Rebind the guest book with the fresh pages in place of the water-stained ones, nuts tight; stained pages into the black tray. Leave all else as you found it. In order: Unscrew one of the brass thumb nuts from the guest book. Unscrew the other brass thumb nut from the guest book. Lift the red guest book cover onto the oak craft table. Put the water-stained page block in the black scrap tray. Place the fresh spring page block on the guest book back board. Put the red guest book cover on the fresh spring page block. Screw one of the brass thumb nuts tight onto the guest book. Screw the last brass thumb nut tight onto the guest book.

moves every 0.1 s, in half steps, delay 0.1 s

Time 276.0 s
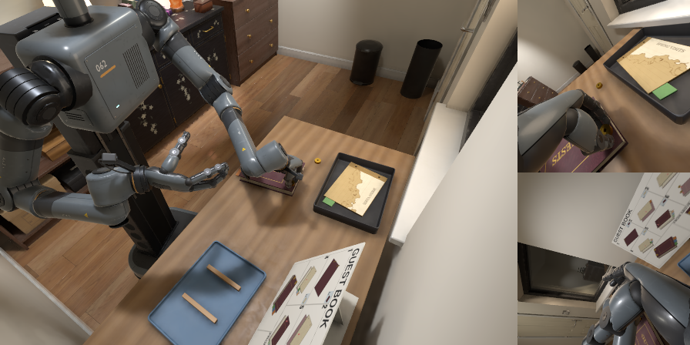C547 R463610375567480571573538442096t517487622i529606623m506607625r482607621e331638377 L521689421498600499446498416019t517471624i525436625m506435625r487460567e458630474

Lt505461479i498520492m500520489
L500498500500498500500t505463481m500520490r500500497
Lt504469486i499518494m500519492r500500497
L500498500500506500500t503475489i499515495m500516494
L500498500498538500500i499514495r500500497e510506546
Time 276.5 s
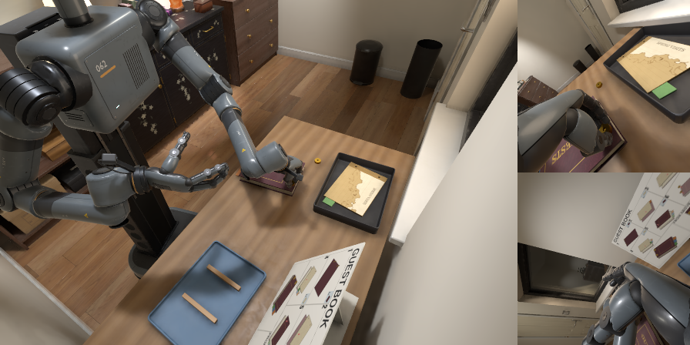C547 R463610374567480571573538442096t517487622i529606623m506607625r482607621e331638377 L521689420498600499446498416014t517467622i525437624m506436624r487460562e458630474

L498498500498572500500
L497498504500586500500t504472488i499515495m500517493r500500497
L497498504500590498500t504468485i499517494m500518492r500499497e516498595
L497498504498590498500t505464482i498519493m500520490
L496498501498584500500t505462480i498520492m500521489
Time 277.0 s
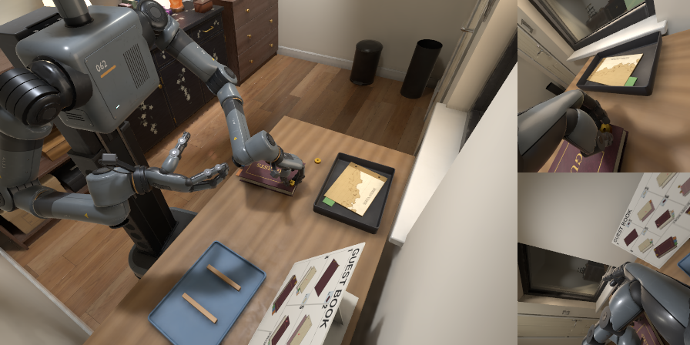C547 R463610374567480571573538442096t517487622i529606623m506607625r482607621e331638377 L521689420498600501405498468014t517467622i525437624m506436624r487459558e461631492

L496498501498554500500r500499499
L498498502r500498499
hold
hold
hold
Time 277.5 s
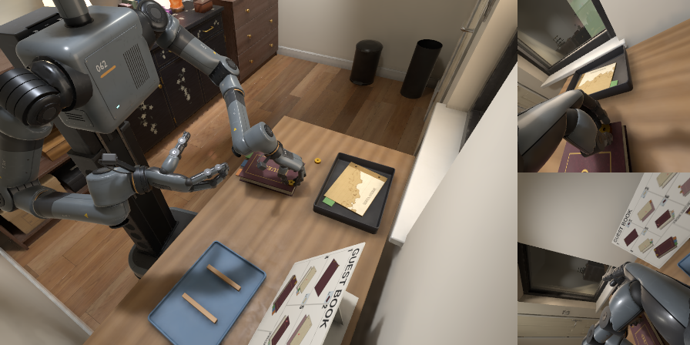C547 R463610374567480571573538442096t517487622i529606623m506607625r482607621e331638377 L520689421498600501400498499013t516466622i525437624m506436624r486457556e462629504

hold
L500496500
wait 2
L500496502500538500500e512480532
L500496502500574498500
L499496504498588498500
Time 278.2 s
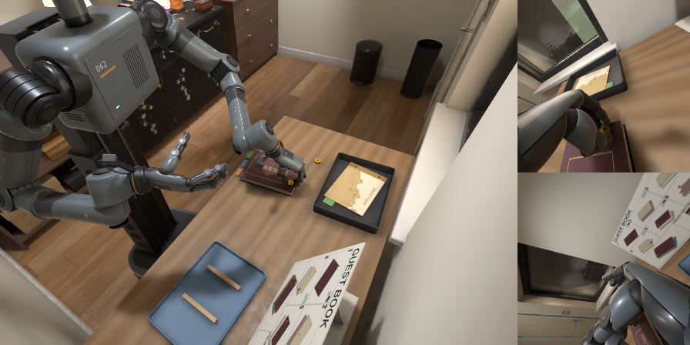C547 R462610374567480571573538442096t517487622i529606623m506607625r482607621e331638377 L520689420498600502401497517013t516467622i525437624m506436624r486457556e463627506

L497496504498584500500e523452550
L500496502498554500500
hold
hold
hold
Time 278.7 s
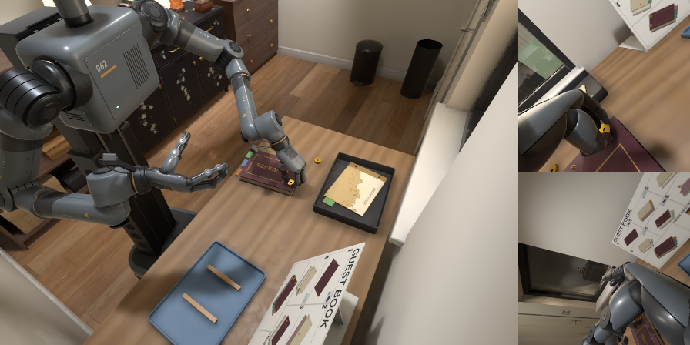C547 R463610374567480571573538442096t517487622i529606623m506607625r482607621e331638377 L520689421498600502420497560013t516467622i525437624m506436624r486457556e467619515

L500496500500506500500
L500496502500514498500
L500498502500542498500
L498500502500572500500
L500498502498578500500
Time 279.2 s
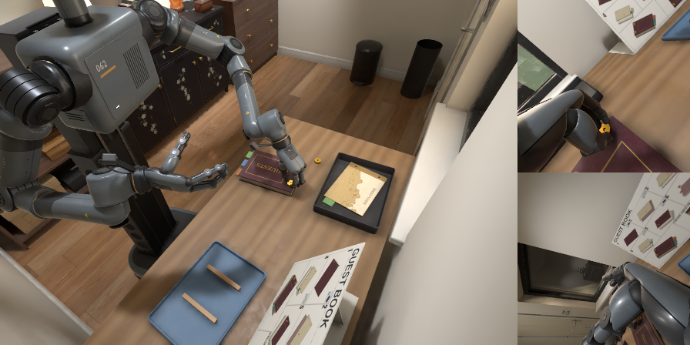C547 R463610374567480571573538442096t517487622i529606623m506607625r482607621e331638377 L520689421499600503435497576013t516466622i525437624m506436624r486457556e469616516

L501498504498570500500
L503498505498556500500
L502498502500532500500
hold
hold
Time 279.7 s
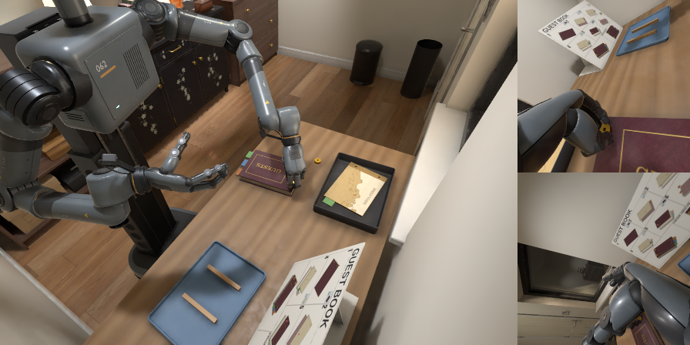C547 R463610374567480571573538442096t517487622i529606623m506607625r482607621e331638377 L520689421500600503478498598013t518467622i525437624m506436624r486457556e478602513

L500498502500500500500
hold
Lt501476490i499513495m500513494
L500498502500500500500t500496499i500502499m500502499
L500496502t500501500i500499500m500499500
L500494502500500500500t500502500i500499500m500499500e504490501
L498494500500488500500t500502500i500499500m500499500e497504508
L498496500502464502500t500502500i500499500m500498500e477540521
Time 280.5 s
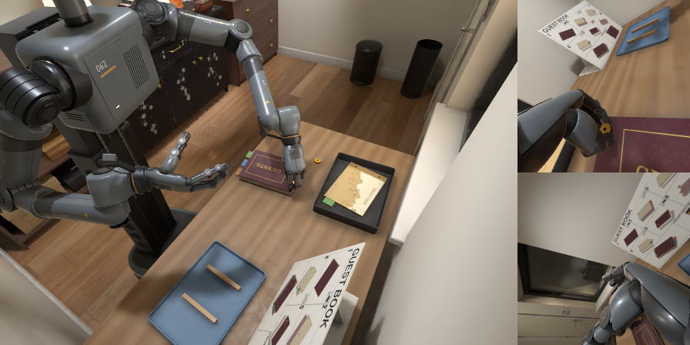C547 R463610374567480571573538442096t517487622i529606623m506607625r482607621e331638377 L521689421500600502478498597018t519469623i525434624m506434625r486457556e478601513

L496498499502442502500t499508500i501493500m500494500r500501503
L498498500500428500500i501494500m500493499r500502506
L500498498500414500500t499506501m500496500r500503507
L502500498500400500500t499503501i500499500m500499500r500502506
L503500496502394500500i500501500m500501500r500501505e464568454
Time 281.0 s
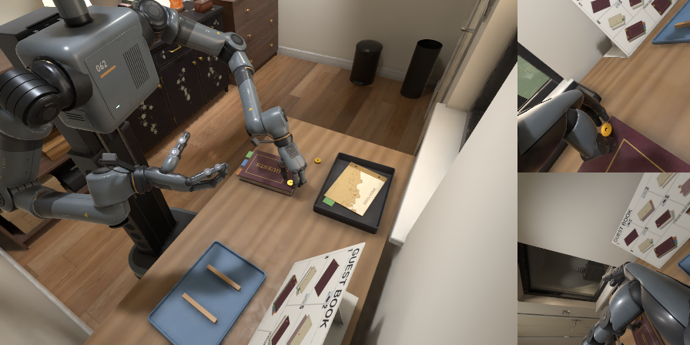C547 R463610375567480571573538442096t517487622i529606623m506607625r482607621e331638377 L520688421498600502424497565033t517477623i526428624m506427624r487460562e467620515

L501500496502394500500r500500503
L503500496502394500500m500501500
L500504498502394500500e481536406
L500502498502394500500
L502500498504394503500e486508389
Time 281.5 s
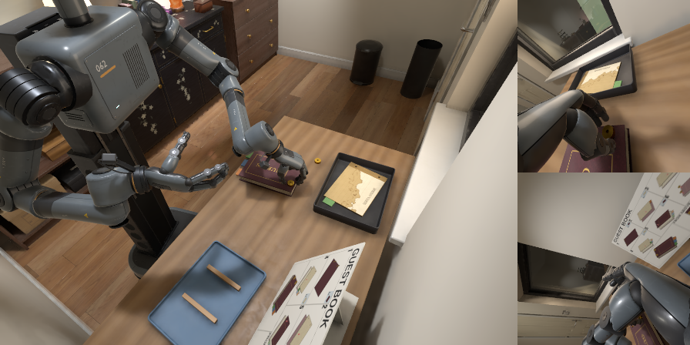C547 R462610374567480571573538442096t517487622i529606623m506607625r482607621e331638377 L521688421497600499402497483033t517478624i526429624m506429624r487460566e462630500

L500502498504394503500e492492386
L498502498504406503500
L498502498502446500500r500500501
L498500500502482500500
L498500502
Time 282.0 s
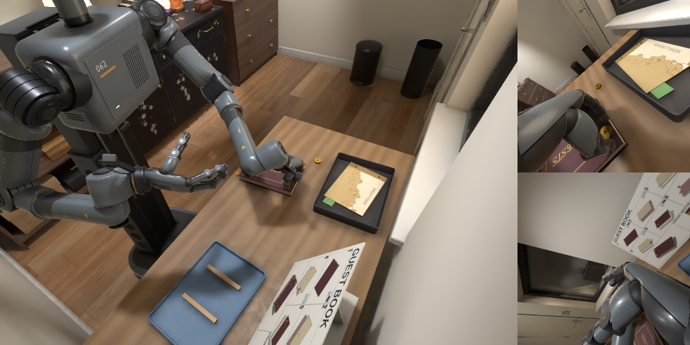C547 R463610374567480571572538442096t517487622i529606623m506607625r482607621e331638377 L521688420498600498446497416032t517478624i526429624m506429625r487460566e459629476

hold
L498502500t500495500i500503500m500504500
L496506497500502500500t500490500i499509500m500509500
L495508495t500488500i499511500m500512500
Lt500496500i500504500m500502500
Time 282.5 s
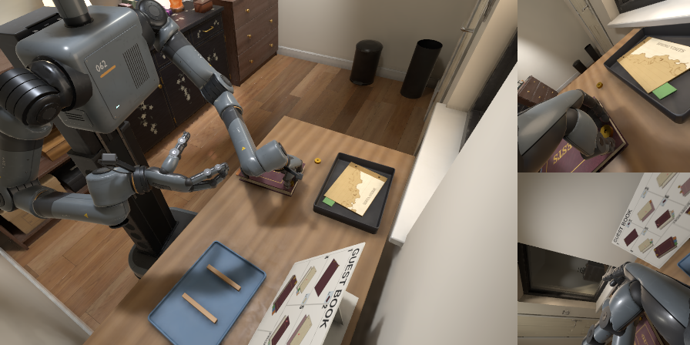C547 R463610374567480571573538442096t517487622i529606623m506607625r482607621e331638377 L520689420498600498446498416025t517474624i525432625m506432625r487460567e458629475

Lt501488496i500504498m500505497r500500498
Lt503472488i499512495m500513493r500500497
Lt505461479i498519492m500520490
Lt504470486i499515495m500516493r500500497
Lt503475489i499513496m500515494r500500497
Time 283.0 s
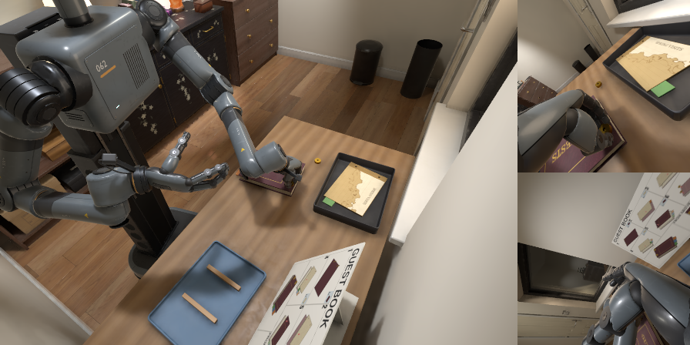C547 R463610374567480571573538442096t517487622i529606623m506607625r482607621e331638377 L520689420498600498446498416014t517467623i525436624m506435624r487460564e458629475

Lr500500497
L498498502498510500500r500500497
L498498502498544500500r500500497
L498498502498574500500t502473488i499514495m500515493e514508583
L498498502498588498500r500499497
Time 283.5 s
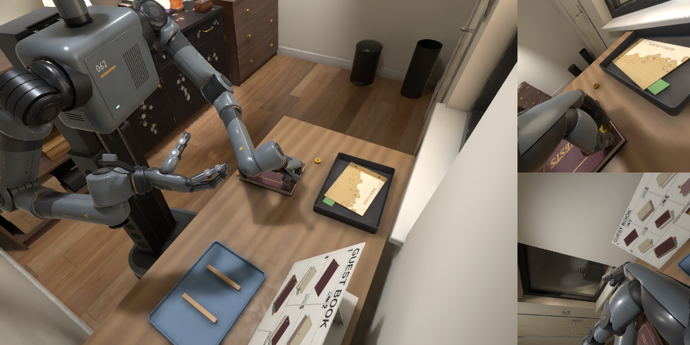C547 R463610374567480571573538443096t517487622i529606623m506607625r482607621e331638377 L520689420498600499430497429014t519467623i525436624m506436624r487460560e460631484

L498498502498590498500t501469485i499516494m500516493
L498498502498590500500t501465482i499519493m500517492e517484591
L498498502500580500500t501463480i498520492m500518491r500499499
L498498500498546500500r500498499
L500498500498516500500
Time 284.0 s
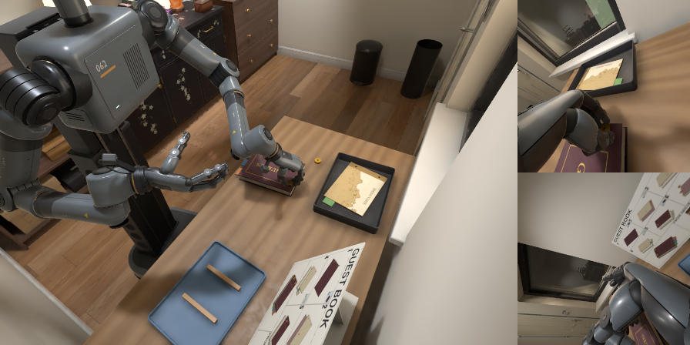C547 R463610374567480571573538442096t517487622i529606623m506607625r482607621e331638377 L519689420497600501400497492013t521466623i525436624m506437624r487459557e463628502

Lt499464481
hold
hold
L500498500498538500500
L500498502498568500500e517468553
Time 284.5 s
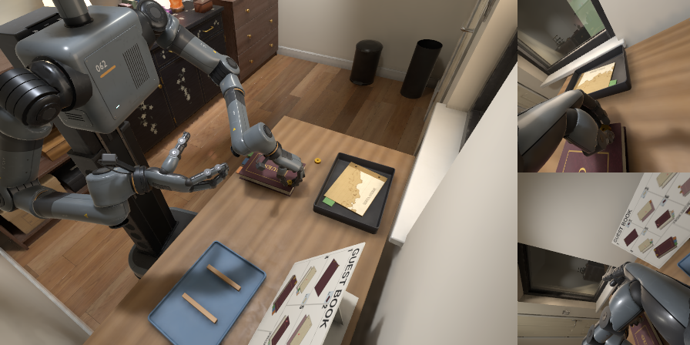C547 R462610374567480571573538442096t517487622i529606623m506607625r482607621e331638377 L519690420497600501400497499012t521466622i525438623m506436624r486457556e463628504

L499498504500552498500
L502498502500522500500t498465481i499516494m500520490
hold
hold
L500498500498494500500t498472487i499511495m500516493
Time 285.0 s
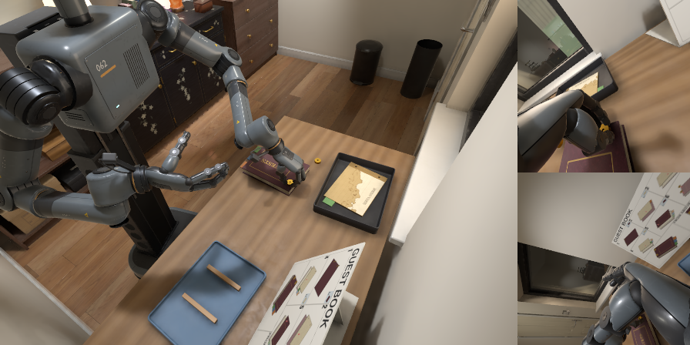C547 R463610375567480571573538442096t517487622i529606623m506607625r482607621e331637377 L519690420498600502405497531012t520466622i525439623m506436624r486457556e465624511

L500498500498486500500t499490497i500504499m500506498
L500498500500490500500t500501500i500499500m500499500
Lt501501500i500499500
L500494500t501501500i500498500m500499500
L500490500t500501500i500498500m500499500
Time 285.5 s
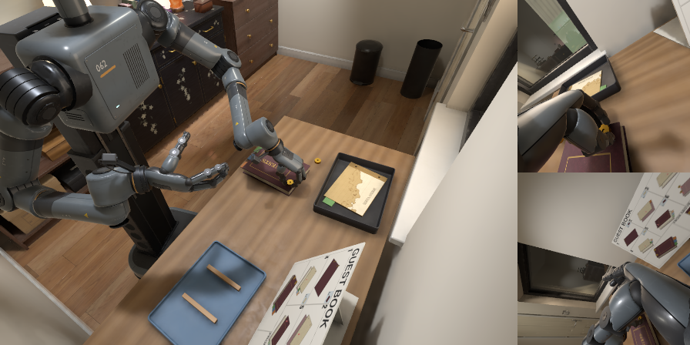C547 R463610374567480571573538442096t517487622i529606623m506607625r482607621e331637377 L519689420498600501403498525016t520468623i525437624m506434624r486457556e465625510

Lt499507500i501494500m500495500r500501502
Lt498509501i501493501m500493500r500501505
L500500502m500495500r500501505
Lt498504500m500499500r500501505
Lr500501505
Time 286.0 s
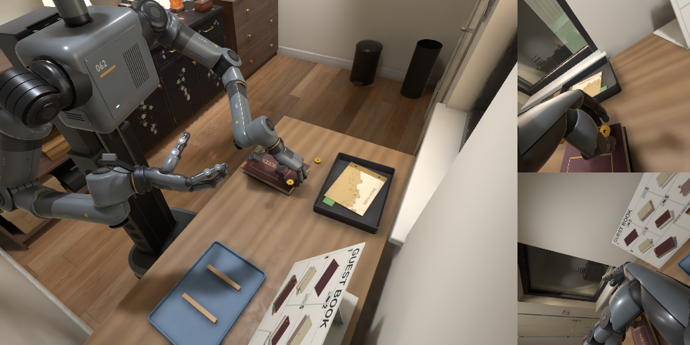C547 R462610374567480571573538442096t517487622i529606623m506607625r482607621e331637377 L519688420498600501403498525031t519476624i526430624m506427624r487458560e465624510

Lr500501505
Lm500501500
L498502500
hold
hold
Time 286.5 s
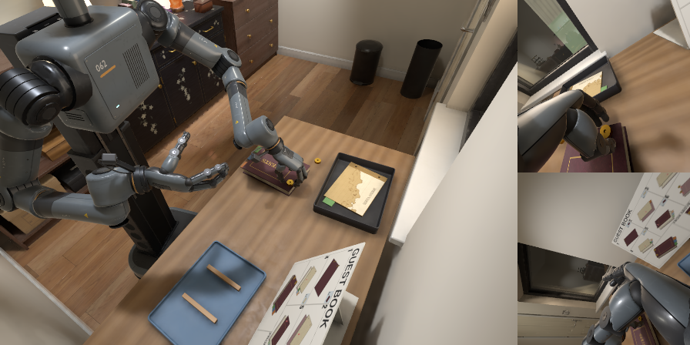C547 R462610374567480571573538442096t517487622i529606623m506607625r482607621e331637377 L519688420498600501403498525031t518477623i526430625m506429624r487459566e465624510

hold
L512472502504504503500i500499500
L523446505511510508500
L535442511524526514500
L536458515535542521500
L541468522541550526500
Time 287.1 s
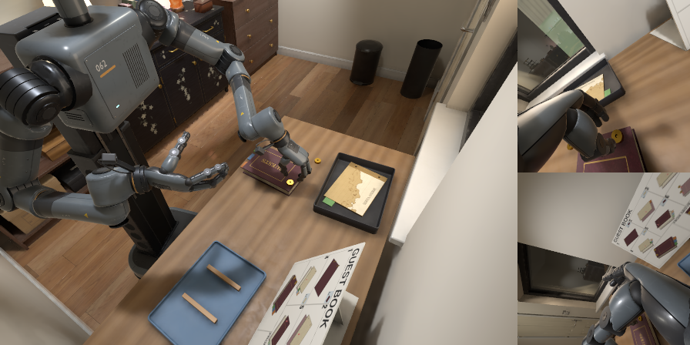C547 R462610375567480571573538442096t517487622i529606623m506607625r482607621e331637377 L524679423491599514408487537032t518477623i526429625m506429624r487459566e472615507

L544476529539552526500
L547486539528556528500
L551496550518558531500
L554508560498558526500
L555522569481556519500
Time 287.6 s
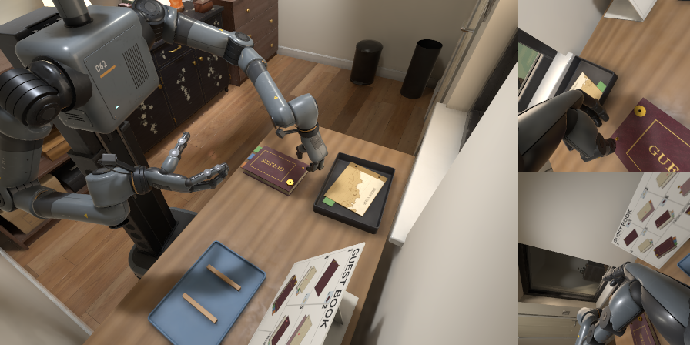C547 R462610374567480571572538442096t517487622i529606623m506607625r482607621e331637377 L535674432482587545439454565032t518477623i526429625m506429624r487459566e479605499

L548536576464548509500
L537544576452540497500
L528548575441530485500
L521546568442520480500
L512532542464510485500
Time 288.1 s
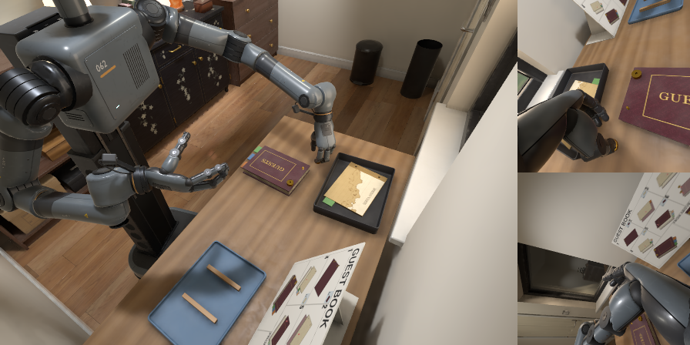C547 R463610374567480571573538442096t517487622i529606623m506607625r482607621e331637377 L546684450493598519475480595032t518477623i526429625m506429624r487459566e475609511

L506512515487504494500
hold
L498500498500500500500
hold
hold
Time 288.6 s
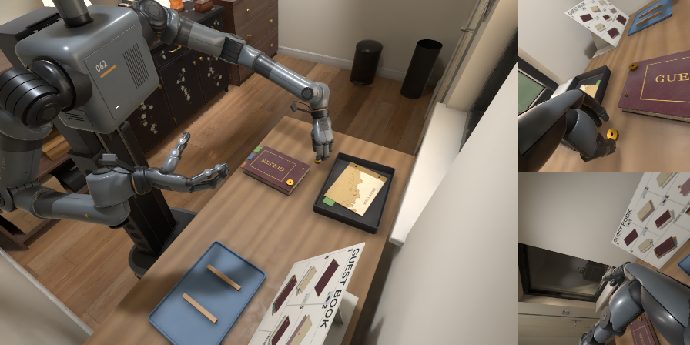C547 R463610374567480571573538443096t517487622i529606623m506607625r482607621e331637377 L548688455500600503479497598032t518477623i526429625m506429624r487459566e471613516

hold
hold
L502518498
L504534499e505504479
L504536501500498500500e505506477
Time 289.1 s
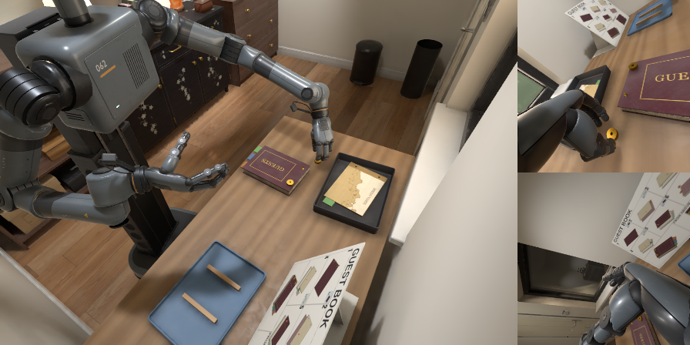C547 R462610374567480571573538442096t517487622i529606623m506607625r482607621e331638377 L548691455499600502479497598032t518477623i526429625m506429624r487459566e472613514

L506528501
L502522500
L500516500
hold
hold
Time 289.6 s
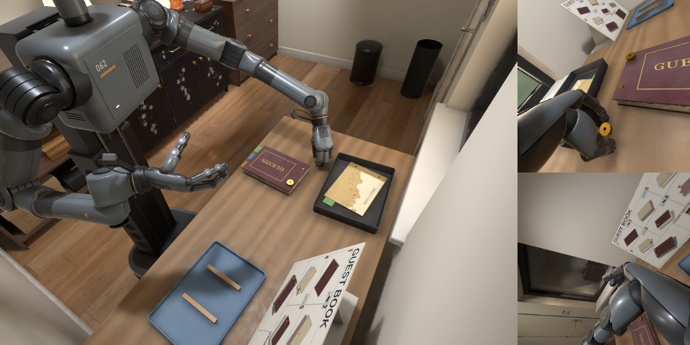C547 R462610374567480571573538442096t517487622i529606623m506607625r482607621e331637377 L549697455500600502479498598032t518477623i526429624m506429624r487459566e472615510

hold
Lt499499500i500502500m500502500
Lt499493500i500504500m500505500
L500504502t499491500
Lt500496500i500504500m500505500
Lt500497500i500505500m500505500
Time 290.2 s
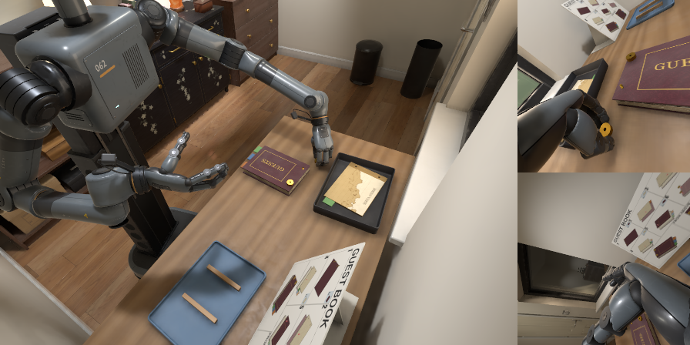C547 R462610374567480571573538442096t517487622i529606623m506607625r482607621e331637377 L549697455500600502478498598023t516472623i525431624m506433624r487459566e472615510

Lt500497500
Li500505500
L499504504t501494499i500504499m500503499
L499502504t503477492i499511496m500511495r500500498
Lt505463482i498519493m500518491r500500497
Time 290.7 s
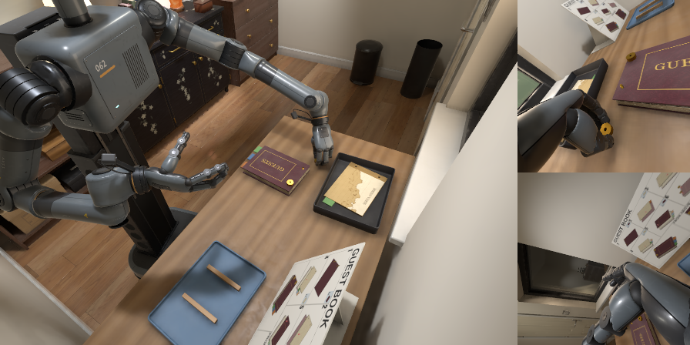C547 R462610374567480571573538442096t517487622i529606623m506607625r482607621e331637377 L549697455500600502478498598017t517470623i525435625m506437625r487459566e472615510

Lt505461479i498520492m500519490
Lt506461479i498523491m500520490r500500497
Lt506462480r500500497
Lt506464481
Lt505467484i498520493m500518492r500500497
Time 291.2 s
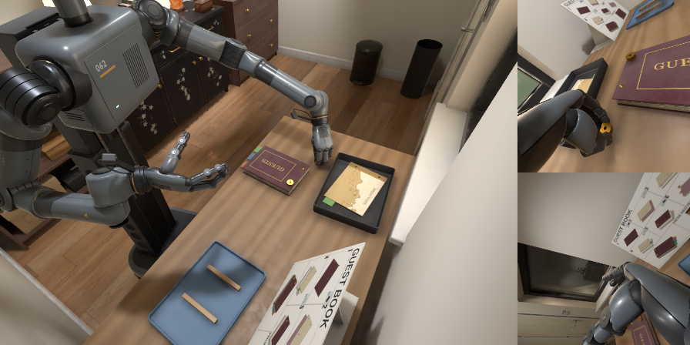C547 R462610374567480571573538442096t517487622i529606623m506607625r482607621e331637377 L549697455500600502478498598013t516467622i525435624m506439624r487459561e472615510

L500498500t505472488i499517495m500515494
L498478500t504476490i499515495m500513494r500499497
L498458500t503480493i499513496m500511495r500499497
L498446500500498500500t502488496i499509497m500507496
L494446497500492502500t501490497i499508498m500506497r500499498
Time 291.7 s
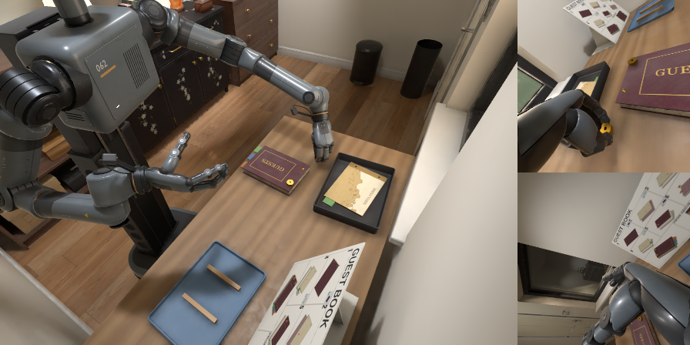C547 R463610374567480571573538442096t517487622i529606623m506607625r482607621e331637377 L549691455500600503478497598014t517467623i525435625m506439624r487458558e472613514

L491460493500470502500t501490497m500505498r500499499
L487478490500448502500t502486496i499509498m500506498
L483488489500438502500t503477492i499513496m500510496
L482490485500434502500t504472489i499515495m500513494
L482494483500434502500t504470487i499517494m500514493
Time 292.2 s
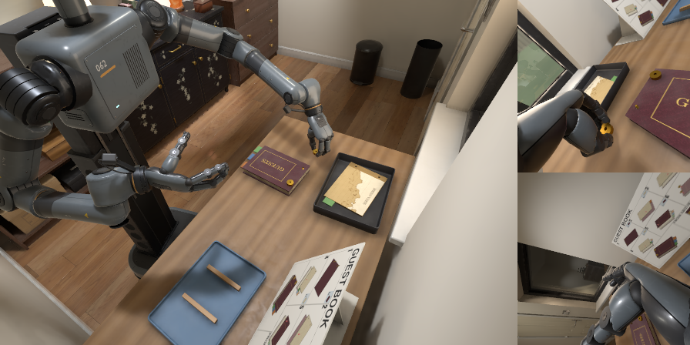C547 R463610375567480571573538443096t517487622i529606623m506607625r482607621e331637377 L546683453498600503443496582014t517468623i525435625m506439624r486457556e468611525

L484496484498434500500t504472488
L484498486498434500500t503473489i499516494m500512494
L484500486500434502500t503474490i499515495
L486498486502434502500t503476490m500511495
L486498486502434500500t503478492i499513496m500510496
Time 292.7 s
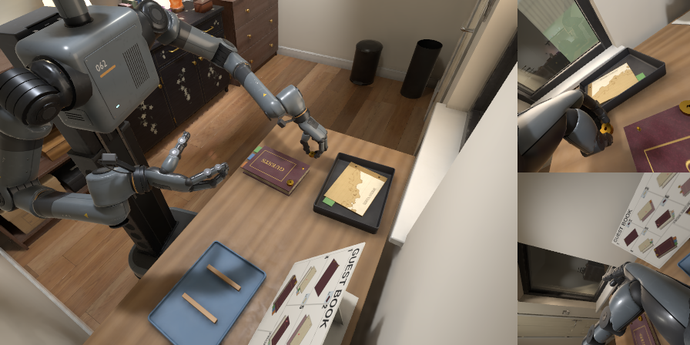C547 R462610375567480571573538442096t517487622i529606623m506607625r482607621e331637377 L542682449497600501406497535014t516468623i525435625m506440624r486457556e461621525

L484500488502434500500t503479492i499512496m500509496e492532458
L484500488502434502500t503481493e497526451
L486498488502434502500i499511496m500508496e500524443
L484498486502434502500t502482494e501522436
L484500486502434502500t502480493i499512496m500509496e502518432
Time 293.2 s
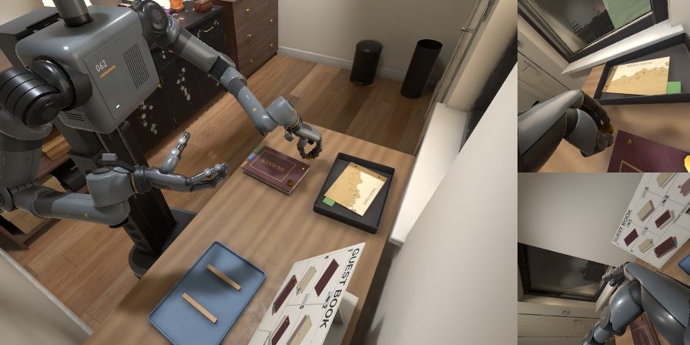C547 R462610375567480571573538442096t517487622i529606623m506607625r482607621e331637377 L538681445498600499403498475014t517468623i525435624m506439624r486457556e459629514

L484500486502434502500t503476490i499514495m500511495
L484500486502434502500t503473489i499516495m500512495
L484500486501434504500t504471488i499517494m500514494
L484500488501434504500t504470487i499518494
L484498488502438502500
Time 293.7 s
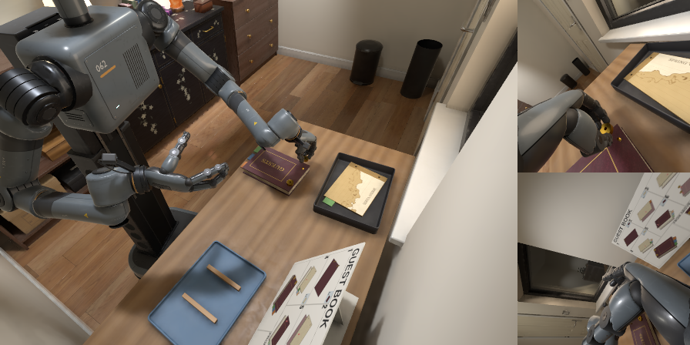C547 R462610374567480571573538442096t517487622i529606623m506607625r482607621e331638377 L533681442499600497435497424014t516468623i525435624m506439624r486457556e459633495

L489498490502462502500t504472489i499517495
L494500497t504474490i499516495m500512495
Lt504476491i499514495m500511495
L498502502502500500500t503479493i499512496m500510496
Lt503482494i499511496m500508496
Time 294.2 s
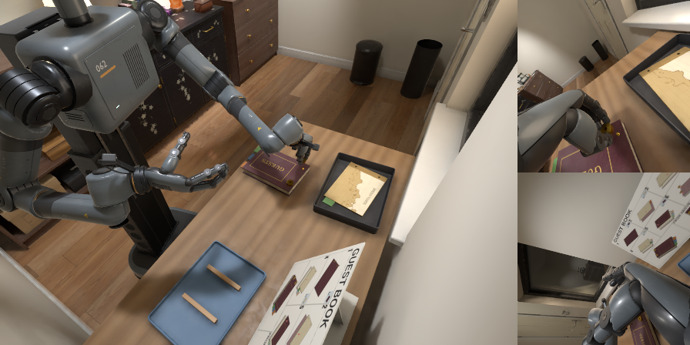C547 R462610375567480571573538442096t517487622i529606623m506607625r482607621e331638377 L531681440499600498455497411014t516468623i525436625m506439624r486457556e459632485

L500500498500500500500t503484495i499510497m500507497
L500502498t502485495i499509497
L503518496t502483494i499510497
L505532495t502486496i499508498m500506498
L505530495t501495499i500503499m500502499
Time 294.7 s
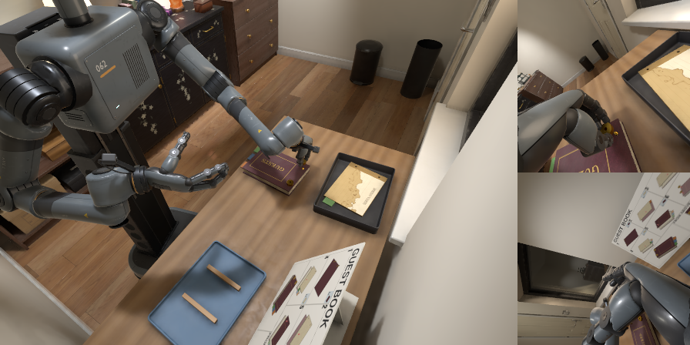C547 R462610374567480571573538442096t517487622i529606623m506607625r482607621e331638377 L532684440499600498455497411014t517469623i525435625m506440624r486457556e458632484

L503518496t500499500i500501500m500501500
L500510500t500499500i500501500
L500506500
hold
L502502498
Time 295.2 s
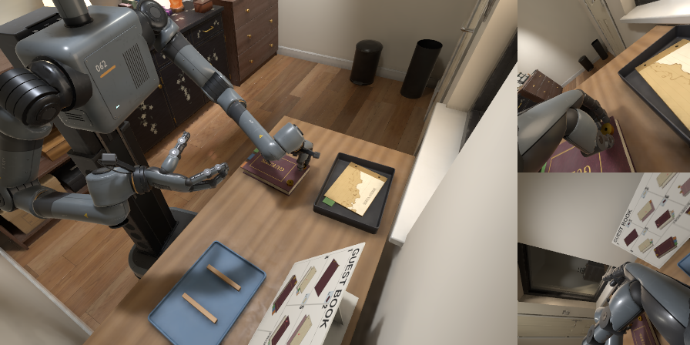C547 R462610374567480571573538442096t517487622i529606623m506607625r482607621e331638377 L532688439499600498455497411017t517471624i525434625m506439625r486457556e458632482

L502502500t500497499
L500502502i500502499m500502499
Lt500496499e503498508
L498500502t500495499i500502499
L496500499t501494499i500503499m500503499r500502510
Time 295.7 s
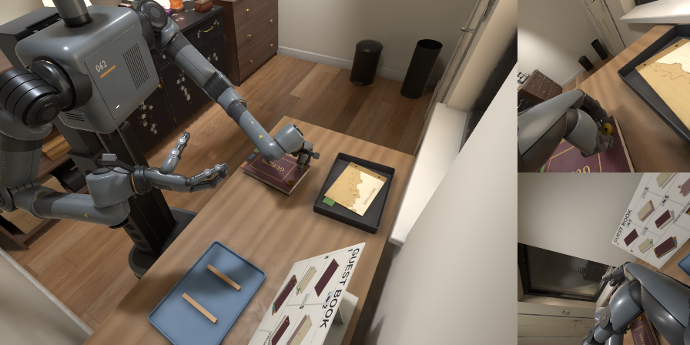C547 R462610374567480571573538442096t517487622i529606623m506607625r482607621e331638377 L532688439499600498454497411017t516471623i525435624m506439624r486457556e458632483

Lt502487497i499507499m500506498r500502508
L498502498t502480493i499511497m500510496r500501504
L501502496t502479493r500500497
L502502498t502483494i499509497m500508496r500500497
Lt502486496i499508498m500507497r500500497
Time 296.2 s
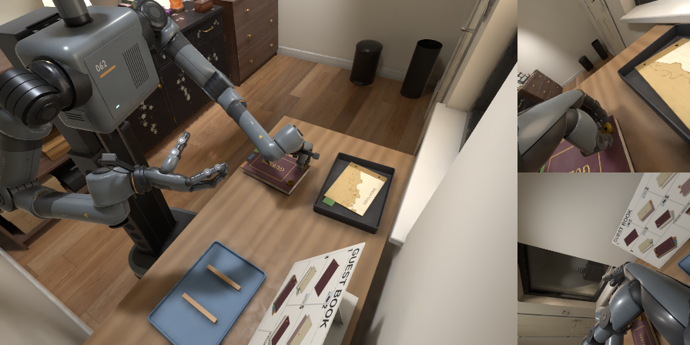C547 R462610375567480571573538442096t517487622i529606623m506607625r482607621e331638377 L532688439499600498455498411014t516469623i525435625m506440624r487459561e459631483

L502502500t502489497i499507498m500505498r500499497
L500504500t502489497
Lt502490497i500506498r500499498
Lm500504499r500499498
Lt501491498i500505499
Lt501488497i499507499m500505498
L500504500t502485496i499508498m500507497
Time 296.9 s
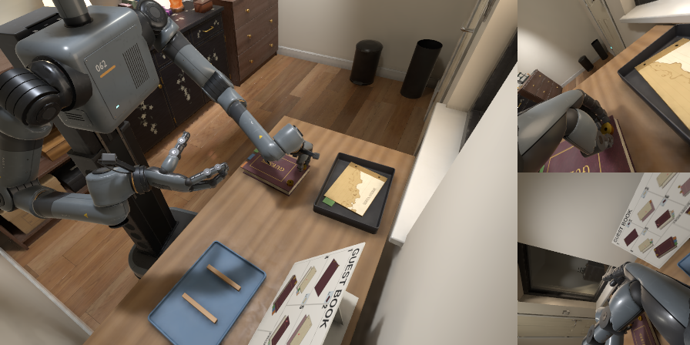C547 R462610375567480571573538442096t517487622i529606623m506607625r482607621e331638377 L532688439499600498454498411015t516469623i525435625m506440624r486458556e459632483

hold
L500504500500508500500t502483495i499509497m500508497r500500501
L502502500498546500500t504470487i499516494m500514493
L502500500498586500500t506459478i498522491m500519489
L499500504500606498500t506458478i498522491e495504617
L500500502498612498500t507459478i498523491m500519490
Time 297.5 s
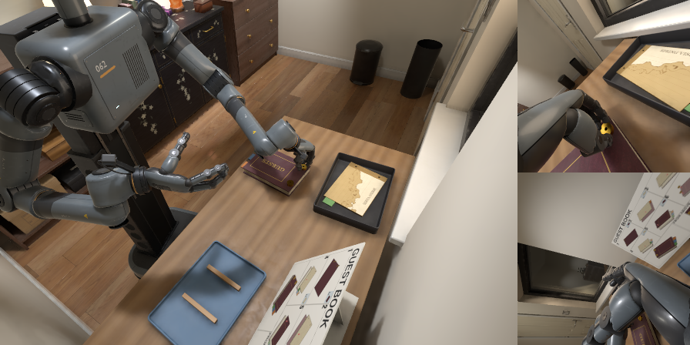C547 R462610374567480571573538443096t517487622i529606623m506607625r482607621e331638377 L532689439498600498422497437012t516468623i525436624m506441623r486458557e457634492

L500498502498614498500r500500499
L498498500498612498500t507462480i498522491m500518491e506466598
L498498500498612498500t507465483i498521492m500516492
L498498500498612498500t506470487i498520493m500508496
L500498500498604498500t505474489i498518494m500506497
